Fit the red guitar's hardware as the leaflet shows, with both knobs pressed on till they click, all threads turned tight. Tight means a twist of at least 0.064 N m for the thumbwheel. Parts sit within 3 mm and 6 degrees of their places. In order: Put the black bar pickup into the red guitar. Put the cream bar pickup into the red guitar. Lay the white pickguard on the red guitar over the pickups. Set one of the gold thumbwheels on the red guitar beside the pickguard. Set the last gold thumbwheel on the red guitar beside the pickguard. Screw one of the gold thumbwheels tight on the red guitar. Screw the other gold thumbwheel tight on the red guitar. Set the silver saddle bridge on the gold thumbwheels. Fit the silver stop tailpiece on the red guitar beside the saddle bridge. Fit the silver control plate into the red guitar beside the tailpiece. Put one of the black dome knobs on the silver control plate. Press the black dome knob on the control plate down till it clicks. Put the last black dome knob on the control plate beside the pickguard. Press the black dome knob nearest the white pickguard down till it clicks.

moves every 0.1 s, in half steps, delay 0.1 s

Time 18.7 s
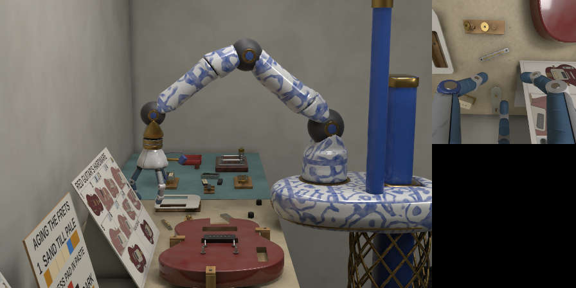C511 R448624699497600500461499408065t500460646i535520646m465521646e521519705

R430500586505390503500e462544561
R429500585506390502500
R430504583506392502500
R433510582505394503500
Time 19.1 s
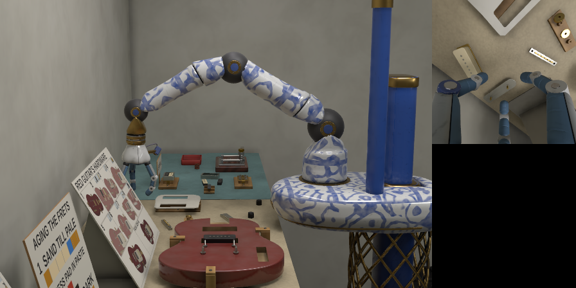C511 R433624718496600501540503408065t500460646i535520646m465521646e512530719

R436518577505400503500
R449532562505420503500
R463544545503440502500
R480540523503468502500
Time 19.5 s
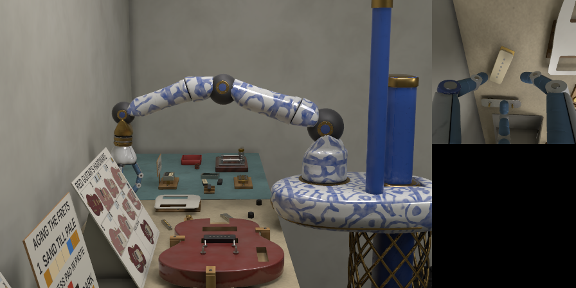C511 R420629733494600500588505453065t500460646i535520646m465521646e504547730

R493530507
R498516499502498501500
R499506497
hold
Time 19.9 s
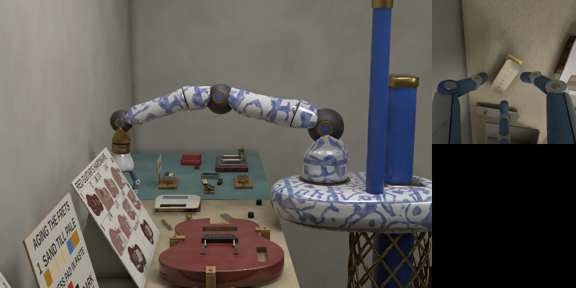C511 R419635735494600501592506462065t500460646i535520646m465521646e502555731

hold
hold
hold
R504504501
R507510500498502499500
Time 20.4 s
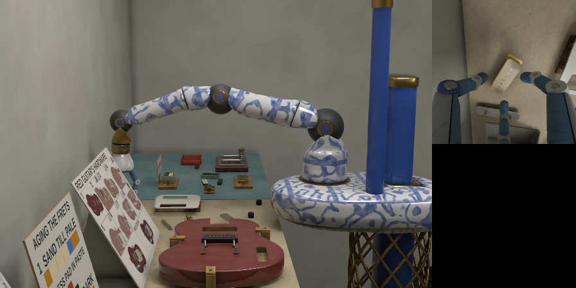C511 R419635735494600501592506462065t500460646i535520646m465521646e502555731

R509518501
R510526499499502497500
R506526499
R501522498498500499500
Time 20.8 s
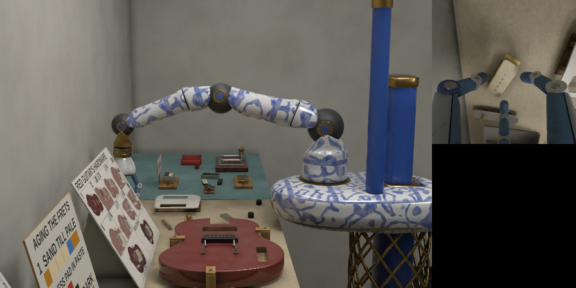C511 R420638735495600500592505460065t500460646i535520646m465521646e502555731

R500514500
R500508500
R500504500
hold
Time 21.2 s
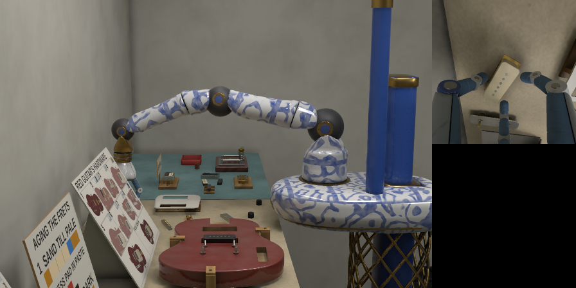C511 R421642735495600500592504460065t500460646i535520646m465521646e501557732

hold
Rt500502500i498499500m502499500
R500500500t500508500i493496500m507496500
Rt500512500i490494500m510494500
Rt500511500i490494500m510494500
